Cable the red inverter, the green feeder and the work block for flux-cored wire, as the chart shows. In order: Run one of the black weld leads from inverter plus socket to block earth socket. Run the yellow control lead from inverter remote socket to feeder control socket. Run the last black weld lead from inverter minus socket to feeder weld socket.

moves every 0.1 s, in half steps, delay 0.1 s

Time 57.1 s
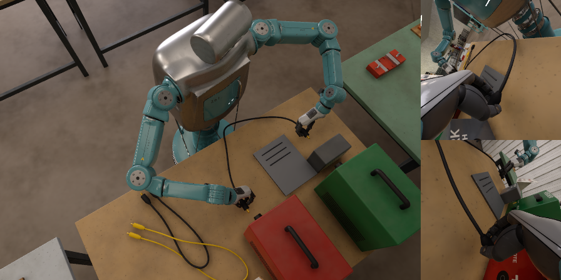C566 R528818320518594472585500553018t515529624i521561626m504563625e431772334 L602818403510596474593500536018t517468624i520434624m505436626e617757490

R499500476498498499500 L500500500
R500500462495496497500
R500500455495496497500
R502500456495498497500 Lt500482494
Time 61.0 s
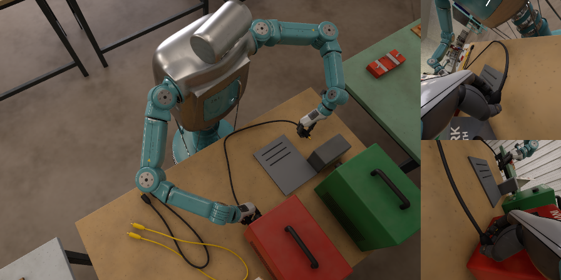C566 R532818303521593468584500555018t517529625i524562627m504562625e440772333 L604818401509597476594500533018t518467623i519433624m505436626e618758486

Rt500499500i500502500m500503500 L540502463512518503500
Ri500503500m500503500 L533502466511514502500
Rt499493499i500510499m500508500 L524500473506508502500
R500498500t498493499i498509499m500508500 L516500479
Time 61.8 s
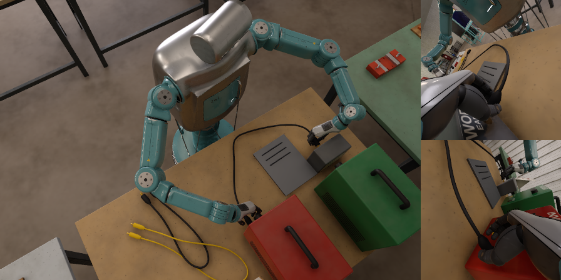C566 R532816304521593468583500555037t516521624i522573625m504572625e439771332 L614819391503599485598501520018t518467623i520433624m505436626e616760465

R491454514
R494466510
R497482505
hold
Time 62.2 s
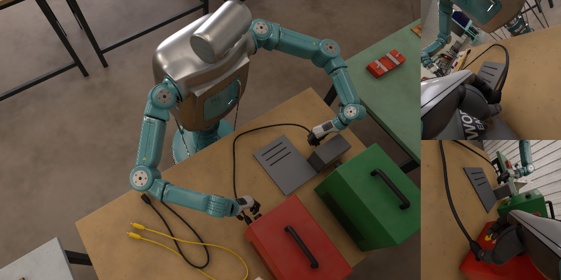C566 R530806307521593468583500555036t516521624i521573625m504572625e436768332 L614819391503599485598500520018t518467623i520433625m505436626e616760465

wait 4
R501502498
hold
hold
R501502498 L497500505
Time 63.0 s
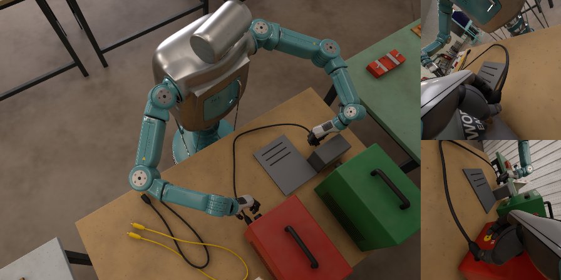C566 R530806307521593469583500555036t516521624i521573625m504572625e436768332 L614819391503599485598500520018t518467623i520433625m505436626e616760465

L489500517
L491502518
hold
hold
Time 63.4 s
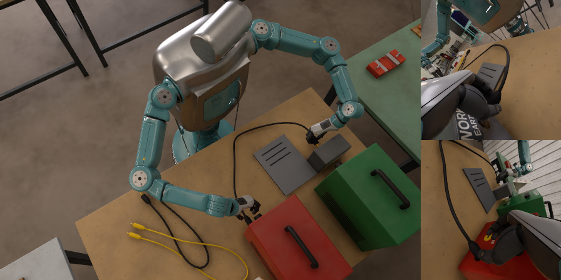C566 R530806307521593469583500555036t516521624i521573625m504572625e436768332 L613819393503599485598500521018t517467623i519433624m505436626e617760469

hold
L499498502496496500500e503492514
L499498502490490496500
L501498503484484495500
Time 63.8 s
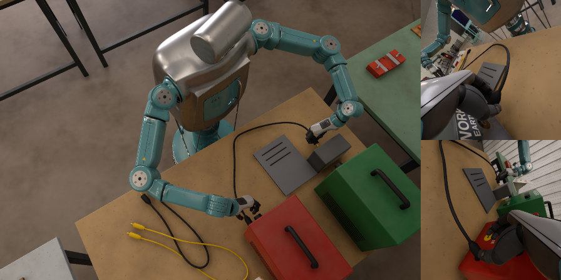C566 R530806307521593469583500555036t516521624i521573625m504572625e436768332 L613819394504598483597500523018t517467623i519433624m505436626e617759470

L503498502482482495500
L507498497485486498500
L508498491491492499500
L507500488
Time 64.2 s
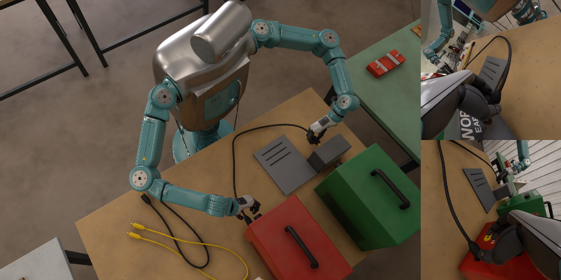C566 R530806307521593469583500555036t516521624i521573625m504572625e436768332 L614819393510596473594500534018t517467623i519433624m505436626e618759478

L506500490
L503500495
L499498497498500499500
L499498497
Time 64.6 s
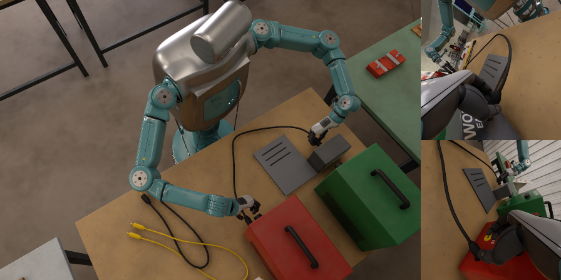C566 R530806307521593469583500555036t516521624i521573625m504572625e436768332 L615819391510596472594500534018t517467623i519433625m505436626e618760477

hold
hold
Lt497474490i500517495m500514495
L501500498t498470487i501520493m500515493
L504500493t498469486m501516493
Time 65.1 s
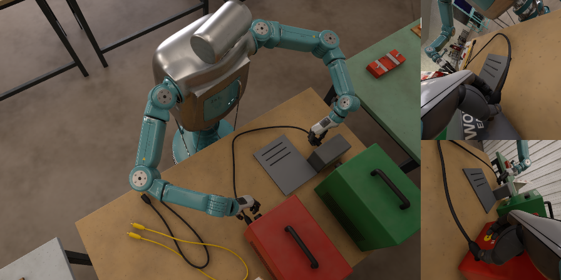C566 R530806307521593469583500555036t516521624i521573625m504572625e436768332 L615819391510595472594500535017t517467624i519433624m504437626e618760477

L507500488
L511498486
L512496484
L513498487i499520493m499515494
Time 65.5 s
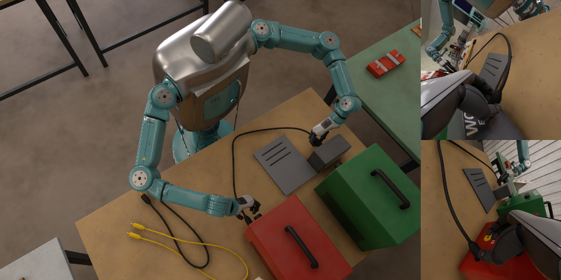C566 R530806307521593469583500555036t516521624i521573625m504572625e436768332 L616819390510595472594500534017t518467624i521434624m506437626e617760476

L517498485
L519498481
L520496480t501469485i499520493
L518496483
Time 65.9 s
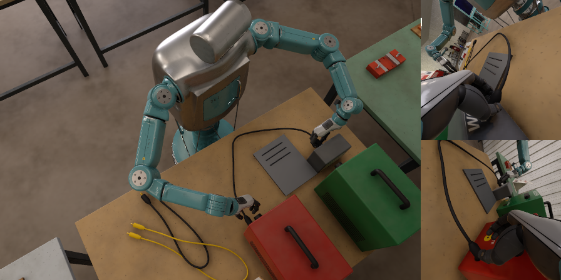C566 R529806307521593468583500555036t516521624i521573625m504572625e436768332 L617818388509596472594501534017t519466623i521433625m505436627e617760473

hold
L515498488
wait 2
L509498494
L504500498
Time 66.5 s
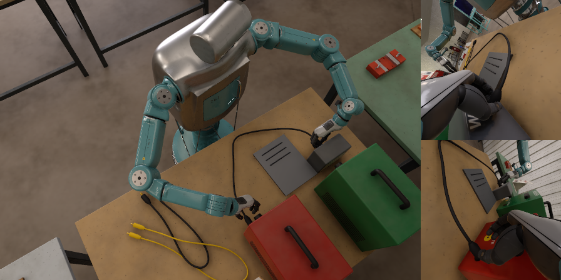C566 R529806307521593468583500555036t516521624i521573625m504572625e436768332 L617818388509596472594501533016t521465623i521432625m505435627e617761472

L498500503
L494500506
L494502506
hold
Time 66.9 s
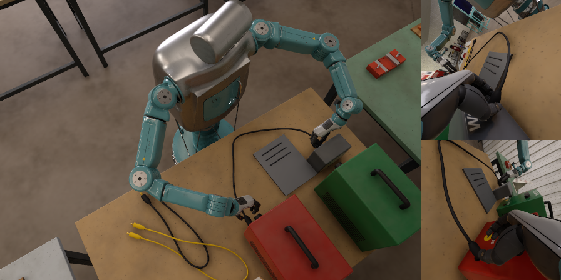C566 R530806307521593469583500555036t516521624i521573625m504572625e436768332 L617818389510595471594500534016t519465623i520432625m505436627e617760474

hold
R497482512 L499500502t501476490i500515495m500512495
R494462525502498501500e489478495 L501500498t500492498i500505499m500504499
R488440537503498502500 Lt500501500i500499500m500499500
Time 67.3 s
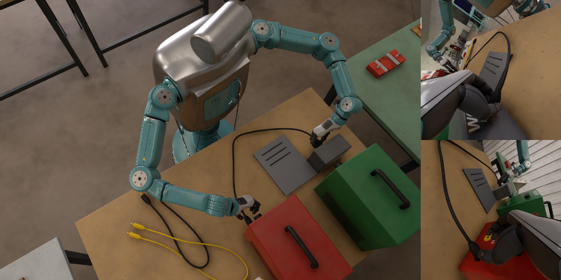C566 R530805308521593469583500555036t516521624i521573625m504572625e435767332 L617819389511595471594500535017t519466623i520433625m504436627e617760475

R486428545503496502500 Lt500501500
R487422551505496503500 Lt500501500i500498500m500498500
R487420551505496503500 Lt500502500i500498500m500498500
R486420553505496503500 Lt499507500i500494500m500493499
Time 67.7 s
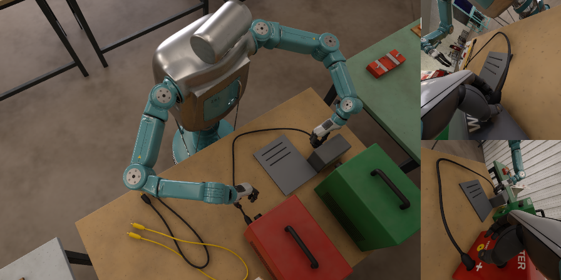C566 R527791317520594471582500557036t516521624i521573625m504572625e432761330 L617818389510595471594500534021t519468624i520430625m504434627e617760474

R486420553505496503500 L502498501t497511500i501493500m500493499
R487420551505496503500 L498484506t497508500i501495500m500495499
R487420551505496503500 L496464510i501500500m500499499
R485420550505496503500 L495446516i501503500e507470519
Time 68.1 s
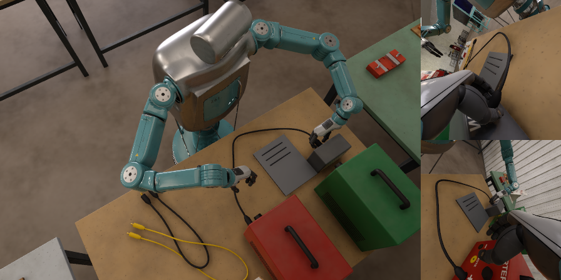C566 R524774328519595474581500559036t516521624i521573625m504572625e432755329 L617817389510595472594500534037t517477624i520424625m504427626e618760475

R485420550505496503500 L494434520501498503500t499501501i500504501
R487422551505496503500 L497432524499490509500i500503500
R488424549505496503500e520456494 L502438523497480517500
R489436543503496502500 L507454519496474521500
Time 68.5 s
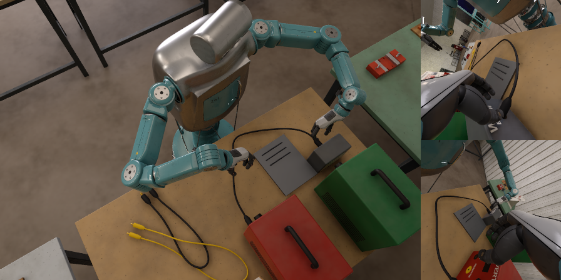C566 R520757339517596478579500561036t516521624i521573625m504572625e435748328 L616805393509595471593502537037t516479624i521427626m504428625e619754481

R491452532 L510468514495474523500
R495474516502498501500 L510480511494474525500
L510484511494472525500
L510484511496472526500
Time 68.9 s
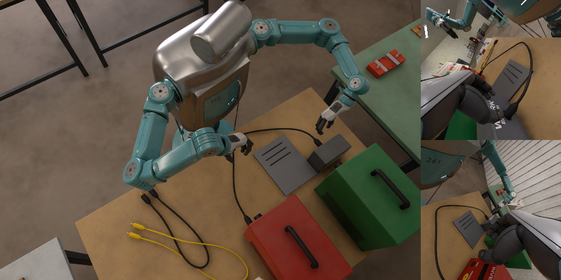C566 R518747346517596480578500563036t516521624i521573625m504572625e438742327 L617797396499595469582518554036t516479625i521428625m504428625e618753488

R500500500 L511484512494472525500
L512484510494472525500
L511484512494472525500
L510484511494472525500
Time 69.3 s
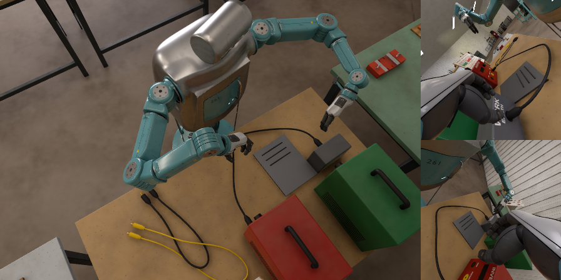C566 R518746346517597480578500563036t516521624i521573625m504572625e438742327 L619793398489593464565534568036t516479625i521428625m504428625e617753496

L510486511495472523500
L511486512495472523500
L511486512494472525500
L510486511494472525500
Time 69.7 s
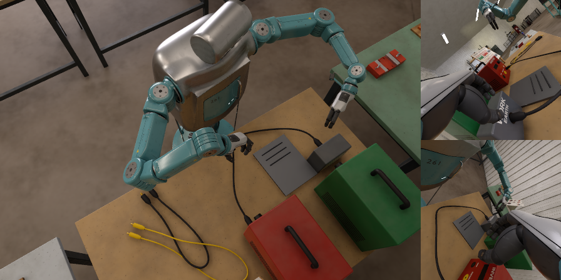C566 R518746346517597480578500563036t516521624i521573625m504572625e438742327 L621790400482588457543546577036t516479625i521428625m504428625e614753503

L510484511494472525500
L510484511494472525500
L509486513495472523500
L509486513495474523500
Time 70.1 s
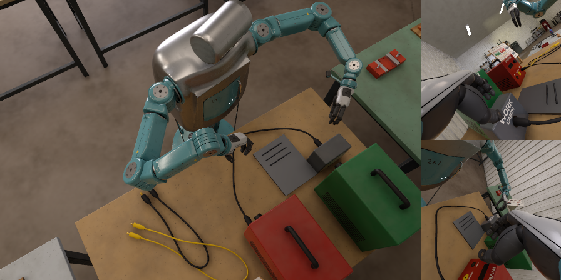C566 R518746346517597480578500563036t516521624i521573625m504572625e438742327 L623786402476583449517555581036t516479625i521428625m504428625e612751510

L510486511495474523500
L507488507495478518500
L503492507496484514500
L504494505497488512500
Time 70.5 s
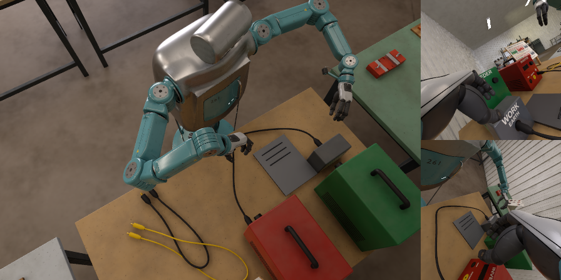C566 R518746346517597480578500563036t516521624i521573625m504572625e438742327 L624783404474577441493559580036t516479625i521428625m504428625e609748515

L504494505498488511500
L504494505496488510500e490506515
L503494507496488510500
L503494507495488511500
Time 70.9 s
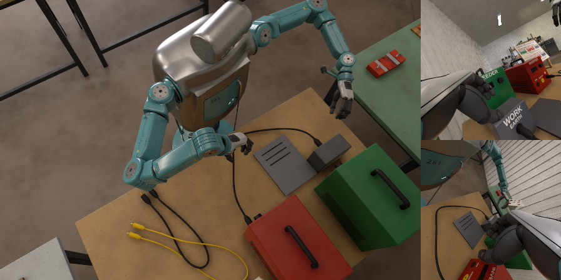C566 R518746346517597480578500563036t516521624i521573625m504572625e438742327 L625782405473574438481559578036t516479625i521428625m504428625e608749518

L503492507495486511500
L506492506497486512500
L506492506497484512500
L505492508497486512500
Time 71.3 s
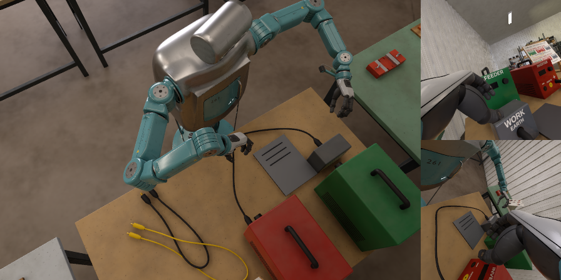C566 R518746346517597480578500563036t516521624i521573625m504572625e438742327 L626780406473570434470559575036t516479625i521428625m504428625e606750521

L503496507497490508500
hold
hold
hold
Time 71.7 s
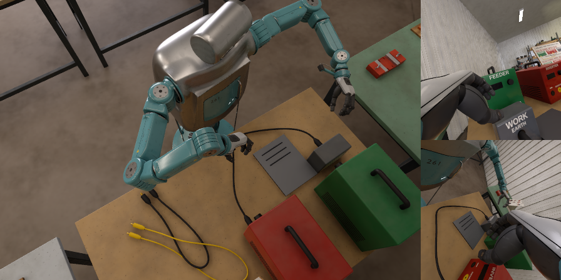C566 R518746346517597480578500563036t516521624i521573625m504572625e438742327 L627779407474567431461558571036t516479625i521428625m504428625e604752523

hold
hold
R499498502
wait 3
B500503497
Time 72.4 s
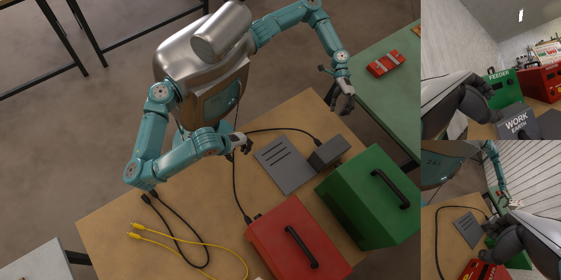C566 R518746346517597480578500563036t516521624i521573625m504572625e438742327 L627779407474567431461558571036t516479625i521428625m504428625e604752523

B500512489
B499526477
B499539466
B500550457
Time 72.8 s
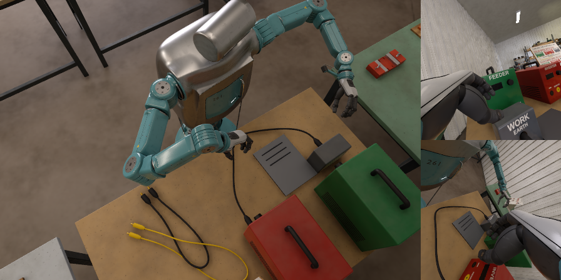C566 R518746349516597479581499559036t516521624i521573625m504572625e438742332 L630779405471568432465558573036t516479625i521428625m504428625e610752522

B500557450
B500560446
B501560446
B501558448
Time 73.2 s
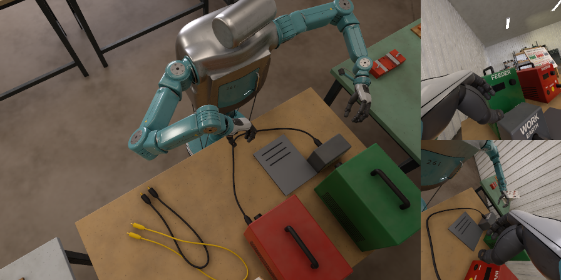C566 R522746361512597477589500546036t516521624i521573625m504572625e439742355 L640779399461567437476558578036t516479625i521428625m504428625e638752518

B500552453
B500543461
B500532471
B500519483
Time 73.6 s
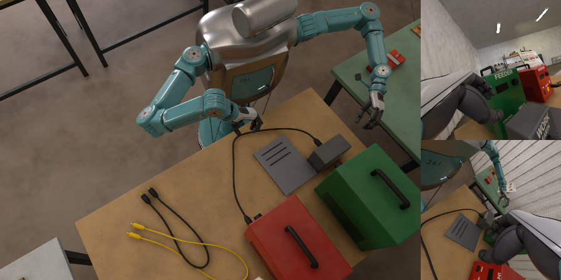C566 R527746370509597476594500534036t516521624i521573625m504572625e444742376 L649779392453567443487558580036t516479625i521428625m504428625e663752509

hold
hold
B500500500
Lt507496500i501493501m500498501
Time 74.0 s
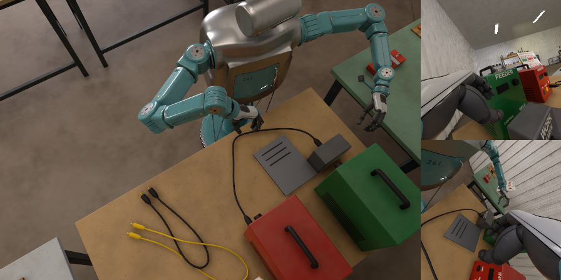C566 R527746370509597476595500532036t516521624i521573625m504572625e445742381 L650779390452567444488558580036t516479625i521428625m504428625e669752507

Lt532481496i502476499m500483503
Lt549460482i503452489m500462502
Lt544443466i504445478m500433484
Lt514438456i503458478m500443480
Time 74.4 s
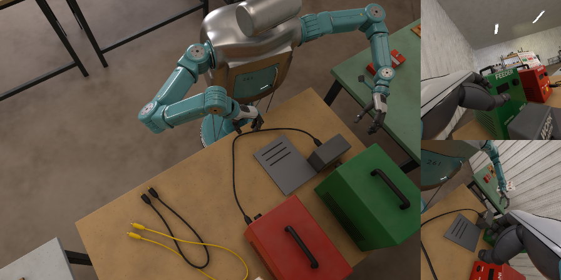C566 R527746370509597476595500532036t516521624i521573625m504572625e446742381 L650779390452567444488558580043t557454616i523392621m504400629e669752506

Lt490452464
Lt489476480i501492493
Lt492491493i500510507m500502501
Lt500507508i498555517m500536517
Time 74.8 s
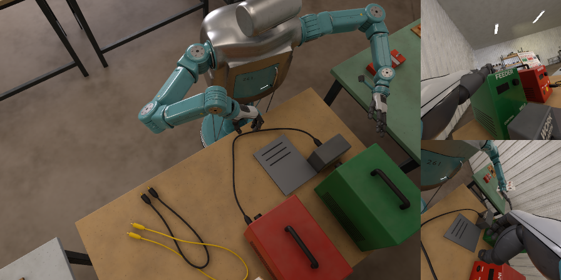C566 R527746370509597476595500532036t516521624i521573625m504572625e446742381 L650779390452567444488558580027t560399575i526361602m504353609e669752507

Lt496518518i495590491m501588504
Lt486529523i495580453m501599461
Lt478529519i496541447m501564441
Lt480518510m500521455
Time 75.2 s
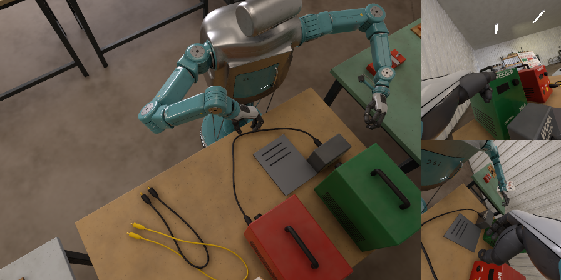C566 R527746371509597476595500532036t516521624i521573625m504572625e446742381 L650779390452567444488558580000t551420596i520457582m505454598e669752506

Lt488507502
Lt496504500i500499497m500500493
Lt499503500m500499495
L503504492t499502501
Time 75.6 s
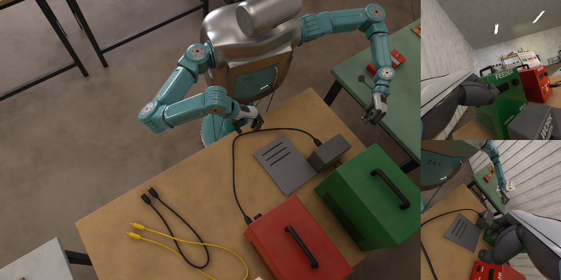C566 R527746371509597476595500532036t516521624i521573625m504572625e446742381 L650779390452567444488558580000t535432601i521458565m505460566e669752507

L508508484t500501500i500500499
L514508478t499501500
L516510475
L521516463
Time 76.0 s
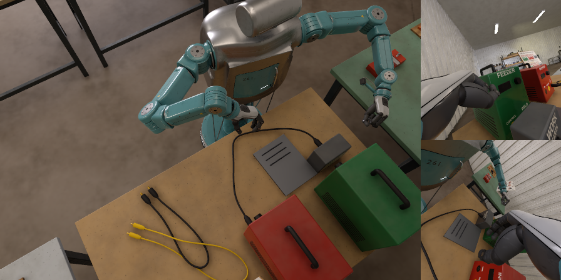C566 R527746370509597476595500532036t516521624i521573625m504572625e446742381 L652781387452567444488558580000t535435602i521458564m505460564e670752503

L524520451
L527524442e494566442
L534528431
L536532424
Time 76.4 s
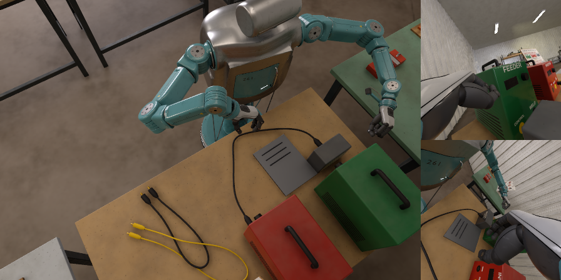C566 R527746371509597475595500532036t516521624i521573625m504572625e446742381 L658785376451567444489558580000t534435602i521458563m505460564e670763494

L519526429
L496518443
L485508464
L481502481
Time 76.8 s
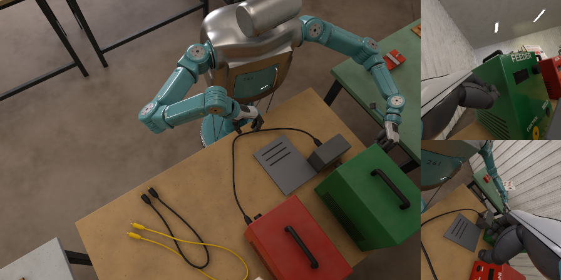C566 R527746370509597475595500532036t516521624i521573625m504572625e446742381 L660790363451567444489558581000t534435602i521458563m505460564e667772479

L488500493
hold
hold
hold
L497500498
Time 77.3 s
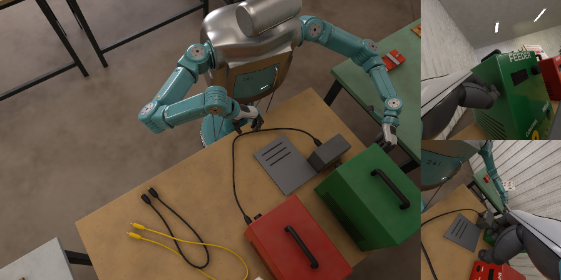C566 R527746371509597476595500532036t516521624i521573625m504572625e446742381 L658790361452567444488558580000t534435602i521458563m505460564e666773477

L493500496
L490500494
L490500494
L487500494
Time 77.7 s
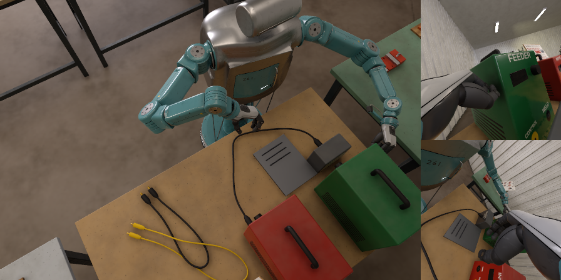C566 R527746371509597476595500532036t516521624i521573625m504572625e446742381 L657790360452567444488558580000t534435601i521458563m505460564e666773476

L485500493
L486500491t501499501
L488500493
hold
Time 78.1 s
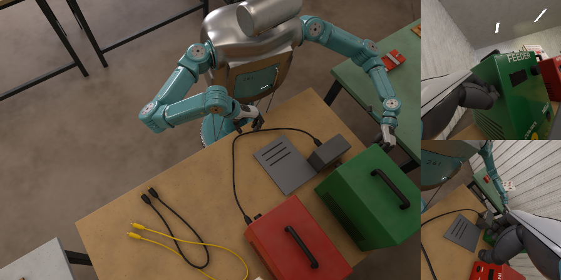C566 R528746371508597475595500532036t516521624i521573625m504572625e446742381 L657790360452567443488559580000t533436601i521458563m505460564e666773476

Lt502498501
hold
Lt503498501
L486496491
L486494491
L486492491t503498501
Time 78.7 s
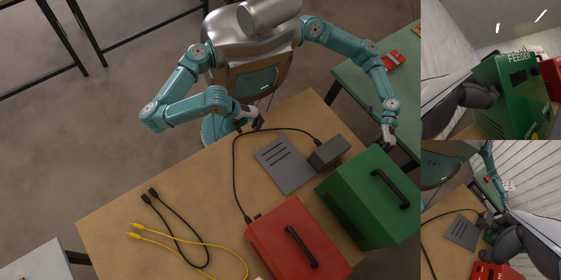C566 R528746371508597475595500532036t516521624i521573625m504572625e446742381 L657790360452567443488559580000t533435602i521458563m505460564e666773476

L484492492
L479492492
L475494491t504496499
L473494490
